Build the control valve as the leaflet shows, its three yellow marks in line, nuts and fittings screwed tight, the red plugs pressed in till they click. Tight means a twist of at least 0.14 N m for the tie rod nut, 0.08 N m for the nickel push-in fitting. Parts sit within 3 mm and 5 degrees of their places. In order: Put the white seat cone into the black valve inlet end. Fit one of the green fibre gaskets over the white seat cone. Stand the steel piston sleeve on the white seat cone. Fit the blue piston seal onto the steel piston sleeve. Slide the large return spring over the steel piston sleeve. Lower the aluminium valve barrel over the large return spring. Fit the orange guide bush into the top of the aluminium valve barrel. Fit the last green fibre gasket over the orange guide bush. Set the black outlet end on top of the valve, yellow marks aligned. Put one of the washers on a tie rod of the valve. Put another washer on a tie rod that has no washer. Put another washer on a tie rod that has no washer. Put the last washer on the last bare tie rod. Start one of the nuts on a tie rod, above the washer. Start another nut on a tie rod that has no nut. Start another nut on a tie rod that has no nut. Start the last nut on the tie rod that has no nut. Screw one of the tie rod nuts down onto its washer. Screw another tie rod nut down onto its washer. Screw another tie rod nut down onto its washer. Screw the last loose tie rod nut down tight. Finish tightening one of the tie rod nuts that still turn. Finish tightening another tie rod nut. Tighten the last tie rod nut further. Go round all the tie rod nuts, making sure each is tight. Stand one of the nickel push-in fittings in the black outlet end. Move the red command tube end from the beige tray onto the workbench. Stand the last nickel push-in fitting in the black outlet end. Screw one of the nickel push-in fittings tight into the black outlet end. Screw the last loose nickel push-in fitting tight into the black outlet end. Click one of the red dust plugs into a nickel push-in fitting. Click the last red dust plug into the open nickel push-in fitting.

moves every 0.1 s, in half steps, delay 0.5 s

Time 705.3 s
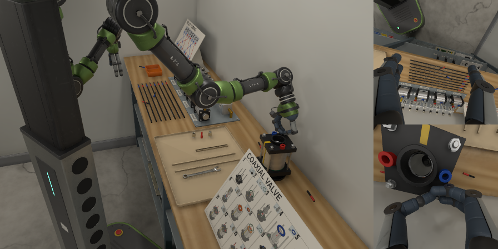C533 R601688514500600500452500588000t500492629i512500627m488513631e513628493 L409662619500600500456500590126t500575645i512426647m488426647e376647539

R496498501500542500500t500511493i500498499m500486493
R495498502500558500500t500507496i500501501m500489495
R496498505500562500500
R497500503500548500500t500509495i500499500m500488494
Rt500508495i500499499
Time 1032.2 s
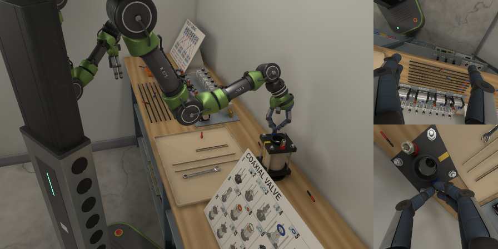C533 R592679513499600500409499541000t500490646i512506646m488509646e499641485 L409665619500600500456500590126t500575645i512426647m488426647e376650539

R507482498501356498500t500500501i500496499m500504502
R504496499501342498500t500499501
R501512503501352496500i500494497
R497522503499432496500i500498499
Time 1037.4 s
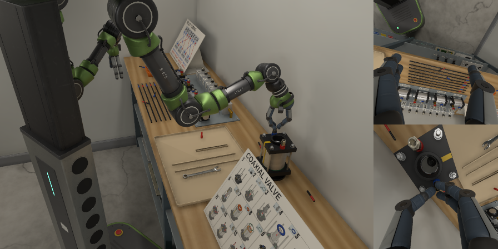C533 R592678514499600500401499514000t500491645i512508646m488508646e498642484 L409665619500600500456500590126t500575645i512426647m488426647e376650539

R495490496496572499500t500502501i500503502m500498501
R496484499496476499500i500504502m500496499
R503482499498396499500
R507484498498356499500t500499499i500499499m500498497
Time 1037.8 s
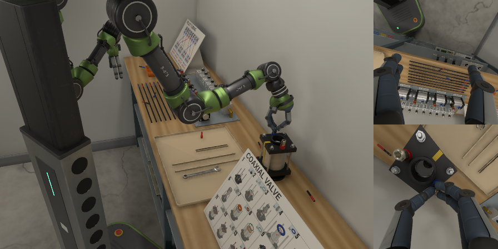C533 R592679513499600502413498550000t500490645i512507646m488508646e500640486 L409665619500600500456500590126t500575645i512426647m488426647e376650539

R504496499499340497500t500499499
R501510503499352496500
R497520503501432496500
R496520499501528496500m500501501
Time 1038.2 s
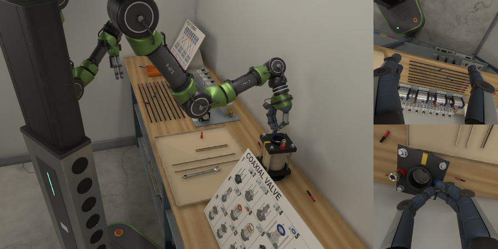C533 R592678513499600501443499582000t500492646i512510648m488509648e506637490 L410665619500600500456500590126t500575645i512426647m488426647e376650539

R499516496501606498500m500502503
R503512492500646500500m500501503
R503508492498664499500m500500503
R500506494496654499500m500500503
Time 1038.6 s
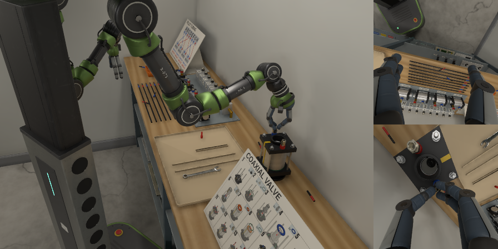C533 R592678513498600500401498516000t500491645i512508647m488507645e499641485 L409665619500600500456500590126t500575645i512426647m488426647e376650539

R499498496496574499500
R503492497496476499500m500500503
R508490496498398499500m500502503
R510490495499356497500m500504503
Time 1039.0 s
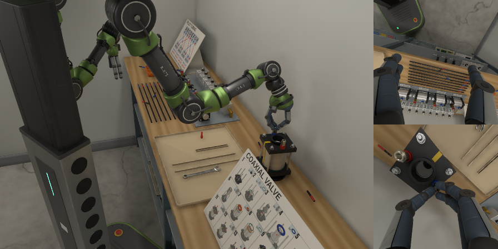C533 R591678513499600502419498558000t500491645i512508647m488506645e500640486 L409665619500600500456500590126t500575645i512426647m488426647e376650539

R507500498499340497500m500506502
R501512503499352496500m500506500
R495520502499432496500m500508499
R492524497499528496500m500509499
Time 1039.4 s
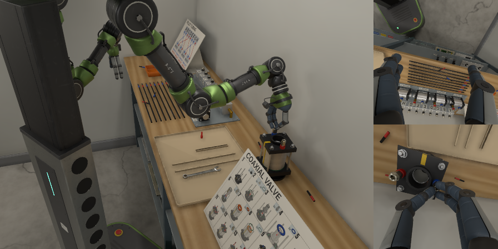C533 R591677513499600501448499585000t500491645i512508647m488506647e506637490 L409666620500600500456500590126t500575645i512426647m488426647e376650539

R494518492501606498500m500511500
R499510489500646500500m500513503
R497506490500664500500i500504502m500511505
R492500493498654499500i500507503m500503504
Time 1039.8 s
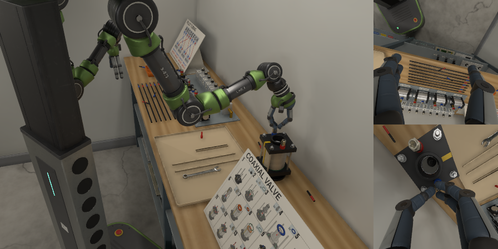C533 R593677513498600500401498516000t500491645i512508647m488506646e499641485 L409665619500600500456500590126t500575645i512426647m488426647e376650539

R492494497496572499500i500510504m500493502
R496488501496476499500i500513505m500491501
R502484501498396499500i500508503m500491501
R507482498498356499500i500501500m500491500
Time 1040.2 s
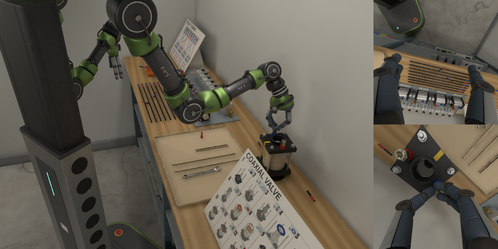C533 R592679513499600502419499559000t500491645i512505645m488509642e500640486 L409665619500600500456500590126t500575645i512426647m488426647e376650539

R504494499499342497500i500494498m500495501
R502510501499352496500i500493497m500501501
R497520501501432496500i500494498m500505500
R496522501501528496500m500509500
